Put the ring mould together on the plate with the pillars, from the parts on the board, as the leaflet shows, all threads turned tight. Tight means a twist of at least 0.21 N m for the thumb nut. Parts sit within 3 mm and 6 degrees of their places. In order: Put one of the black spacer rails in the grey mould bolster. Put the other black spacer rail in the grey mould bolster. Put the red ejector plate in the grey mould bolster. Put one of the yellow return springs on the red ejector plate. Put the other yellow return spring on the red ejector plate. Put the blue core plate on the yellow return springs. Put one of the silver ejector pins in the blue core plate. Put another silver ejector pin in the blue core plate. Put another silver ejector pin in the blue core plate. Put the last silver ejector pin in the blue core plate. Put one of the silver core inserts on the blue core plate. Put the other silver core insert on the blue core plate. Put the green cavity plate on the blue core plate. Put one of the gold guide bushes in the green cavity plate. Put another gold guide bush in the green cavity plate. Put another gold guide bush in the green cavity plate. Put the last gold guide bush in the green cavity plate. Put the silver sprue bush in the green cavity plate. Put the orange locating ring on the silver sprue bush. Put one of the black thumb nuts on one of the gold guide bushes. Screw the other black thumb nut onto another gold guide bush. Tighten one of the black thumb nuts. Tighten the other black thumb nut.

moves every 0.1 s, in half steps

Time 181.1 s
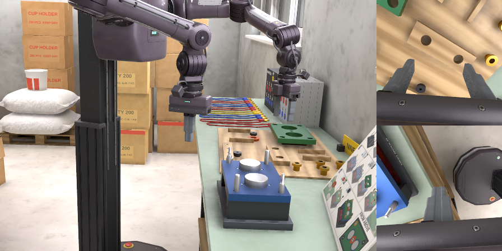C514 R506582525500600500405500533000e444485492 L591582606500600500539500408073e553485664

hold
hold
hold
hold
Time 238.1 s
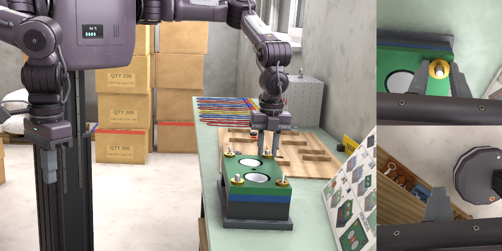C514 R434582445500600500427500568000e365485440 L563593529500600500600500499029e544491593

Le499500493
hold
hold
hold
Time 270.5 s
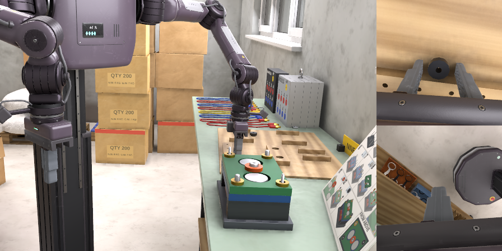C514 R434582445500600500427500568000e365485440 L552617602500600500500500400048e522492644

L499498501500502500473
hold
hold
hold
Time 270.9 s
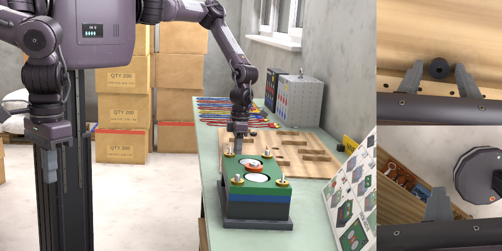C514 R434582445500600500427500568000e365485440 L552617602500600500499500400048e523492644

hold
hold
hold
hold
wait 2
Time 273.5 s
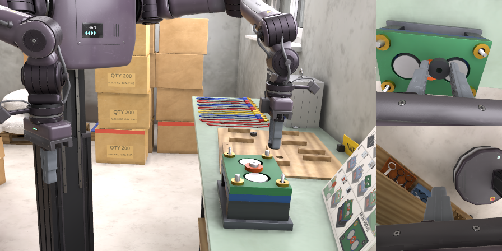C514 R433582445500600500427500568000e365485440 L561576497500600500500500400031e538482563

Re504502499 L509514402e429532372
L506522425e427548389
L502530458e440548424
L501528487
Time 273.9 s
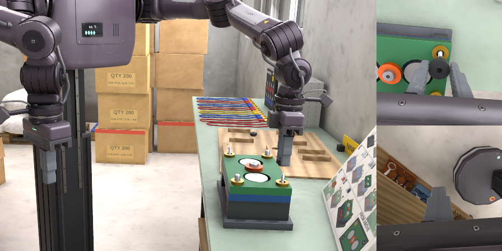C514 R433582444501600500427500568000e365485440 L562580478500600500499500400031e525489541

L501518504
hold
hold
hold
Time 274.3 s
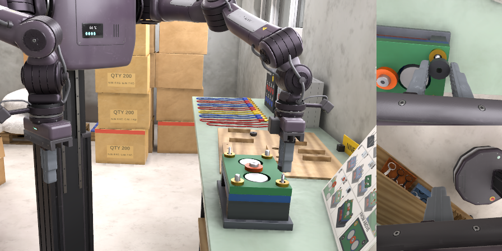C514 R434582445500600500427500568000e365485440 L563583478500600500499500400031e524491540

hold
hold
L497498509
L496498513
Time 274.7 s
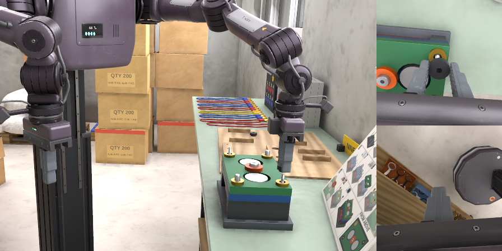C514 R433582445501600500427500568000e364485440 L562583478500600500499500400031e524491540

L496498513
hold
hold
hold
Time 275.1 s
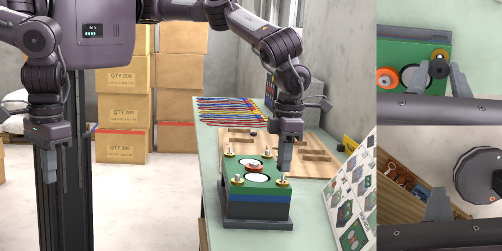C514 R433582445500600500427500568000e365485440 L562583479500600500499500400031e525491541

hold
L500502506
L500506506
L499508507
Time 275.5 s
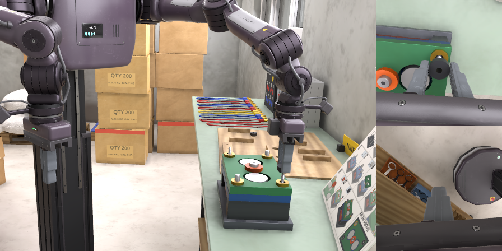C514 R433582445501600500427500568000e365485440 L563584479500600500499500400031e524492541

L497508506
L497508506
L497506506
L497506506
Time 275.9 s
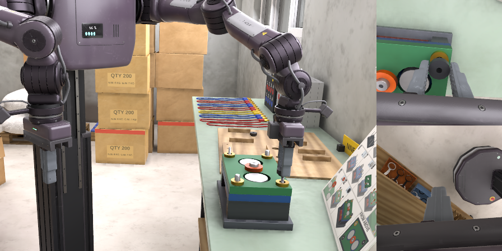C514 R433582445501600500427500568000e365485440 L563586479500600500499500400031e524493540

L497508506
L499508507
L497508509
L496508507
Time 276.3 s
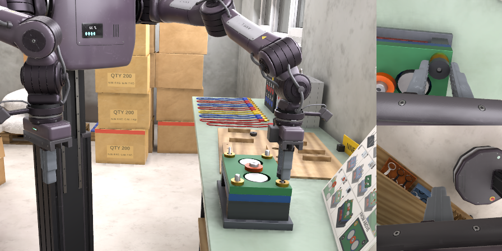C514 R433582445501600500427500568000e365485440 L563588479500600500499500400031e523495539

L497506506
L497502506
hold
hold
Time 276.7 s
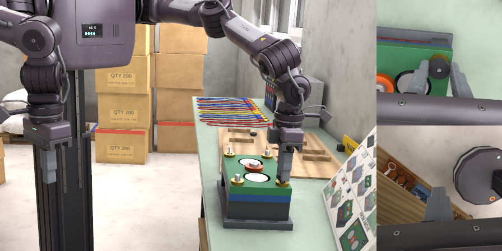C514 R433582445501600500427500568000e365485440 L563589479500600500499500400031e522496539

L497500506500500500511
hold
hold
hold
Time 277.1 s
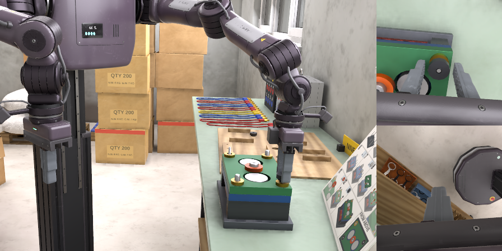C514 R433582445500600500427500568000e365485440 L563589478500600500499500400042e522496539

hold
L497498509
hold
hold
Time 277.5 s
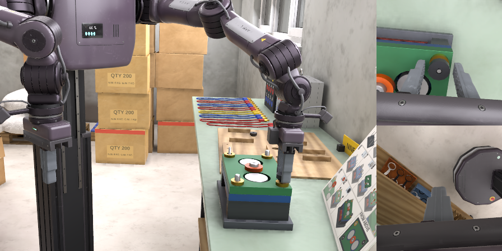C514 R433582445501600500427500568000e365485440 L563589479500600500499500400042e522496539

hold
L496466507
L497434509500498500500
L503426523500494500500
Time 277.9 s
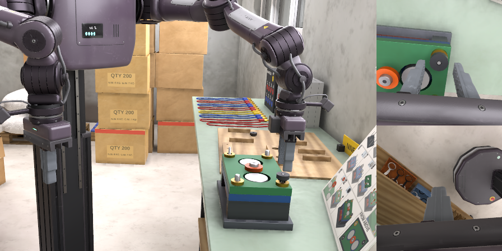C514 R433582445501600500427500568000e365485440 L563580479500600500501500400042e524491541

L508444544500488500500
L521472571500478500500
L529498590500470500500
L529514587499472501500
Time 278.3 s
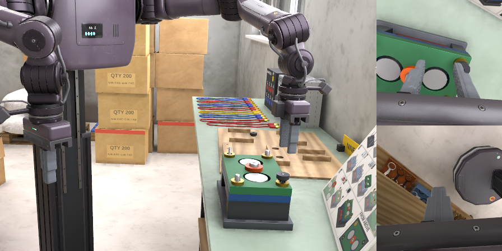C514 R433582445501600500427500568000e365485440 L568576494501600500518500402042e535484556

L523518573499476501500
L515516554501482501500
L510510535500488500500
L503504517500494500500
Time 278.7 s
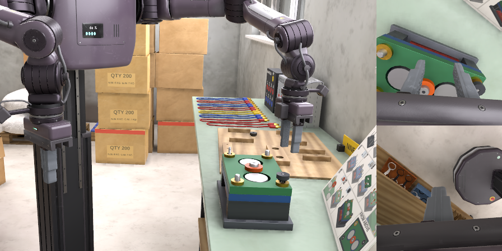C514 R433582445500600500427500568000e365485440 L572579504500600500530500405042e540486567

L499500507
hold
hold
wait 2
L500498500
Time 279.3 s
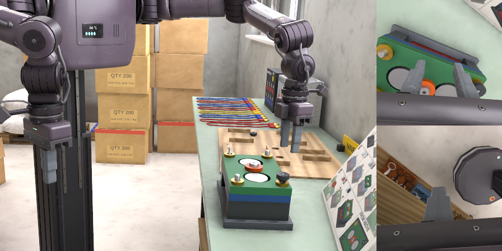C514 R433582445500600500427500568000e365485440 L572579504500600500530500405042e540486568

hold
hold
hold
B499501504
B497504515
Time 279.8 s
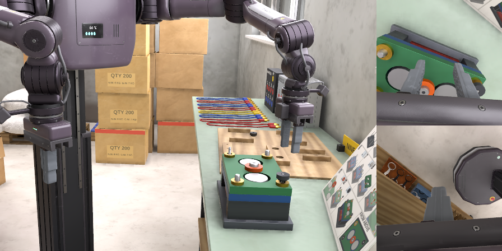C514 R434582445501600500427500568000e365485440 L572579504500600500530500405042e540486568

B495508531
B492512546
B490515557
B488517565
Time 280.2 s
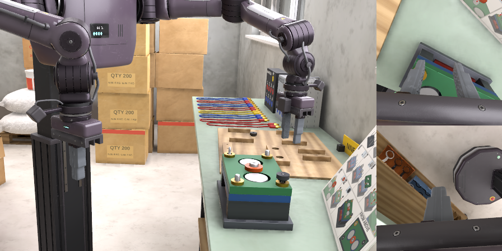C514 R450582453501600500419500558000e382485440 L579579530500600500542500409042e539486590

B488518568
B488518567
B489516562
B490514554
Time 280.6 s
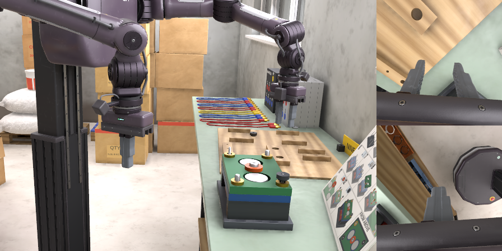C514 R472582472500600500409500541000e408485444 L584579573500600500560500420042e533486623

B492511542
B495507526
B498502510
hold
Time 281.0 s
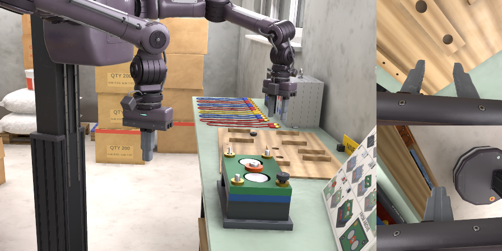C514 R480581482500600500405500532000e420485448 L582579592500600499566499425042e527486636

hold
hold
hold
hold
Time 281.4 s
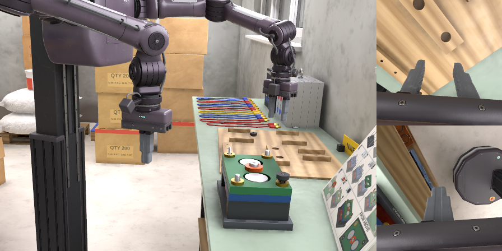C514 R480582480500600500405500533000e419485448 L582579590500600500566500425042e527486636

hold
hold
hold
hold
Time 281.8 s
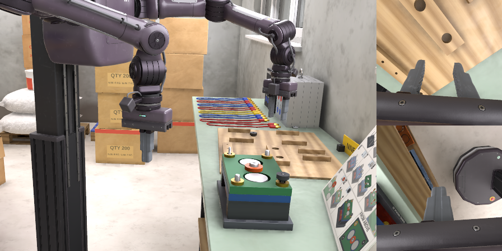C514 R480582481500600500405500533000e419485448 L582579591500600500566500425042e527486636

L495510537500488500506
L492522576500476500500
L488530601500470500500
L488532606499466499500
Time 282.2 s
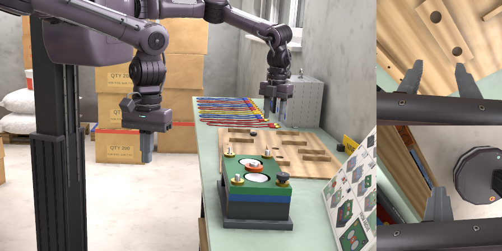C514 R480582480500600500405500533000e419485448 L581583604500600500577500436048e526488647

L490534608499464499500
L488534606500466500500
L490532605500466500500
L490534605500466500500
